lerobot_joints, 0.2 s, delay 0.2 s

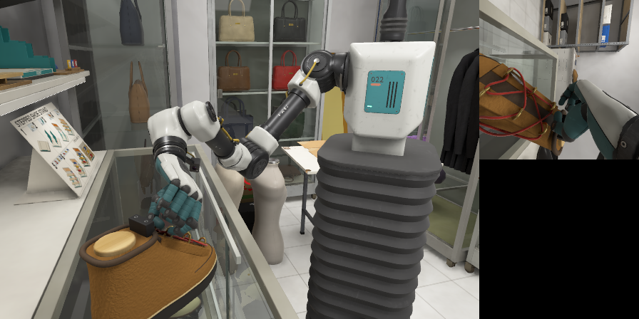R joints 33 27 96 57 -78 -86, 618 -307 157, 70 -12 -70, 17 99 0, 5, tips 18 32 106, 18 62 108, 6 43 74, -10 40 66, -21 39 59. Torso joints 407. Base. Camera 998 20 446, -86 -41 -31, -43 90 0
{"j1.pos": 32.6, "j2.pos": 27.0, "j3.pos": 95.8, "j4.pos": 56.6, "j5.pos": -77.6, "j6.pos": -86.2, "grip.pos": 6, "thumb_x.pos": 17.7, "thumb_y.pos": 32.2, "thumb_z.pos": 106.1, "index_x.pos": 18.3, "index_y.pos": 61.9, "index_z.pos": 107.6, "middle_x.pos": 6.3, "middle_y.pos": 43.3, "middle_z.pos": 73.9, "ring_x.pos": -9.8, "ring_y.pos": 40.2, "ring_z.pos": 65.7, "little_x.pos": -21.2, "little_y.pos": 38.9, "little_z.pos": 59.3, "t1.pos": 407.4, "forward.pos": 0.0, "left.pos": 0.0, "turn_left.pos": 0.0}

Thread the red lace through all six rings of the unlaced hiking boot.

{"j1.pos": 28.9, "j2.pos": 29.2, "j3.pos": 102.4, "j4.pos": 56.9, "j5.pos": -76.6, "j6.pos": -81.0, "grip.pos": 6, "thumb_x.pos": 17.8, "thumb_y.pos": 32.3, "thumb_z.pos": 106.1, "index_x.pos": 18.2, "index_y.pos": 61.0, "index_z.pos": 107.7, "middle_x.pos": 6.3, "middle_y.pos": 43.3, "middle_z.pos": 74.1, "ring_x.pos": -9.9, "ring_y.pos": 40.2, "ring_z.pos": 66.4, "little_x.pos": -20.8, "little_y.pos": 39.1, "little_z.pos": 59.2, "t1.pos": 407.3, "forward.pos": 0.1, "left.pos": 0.3, "turn_left.pos": 0.0}
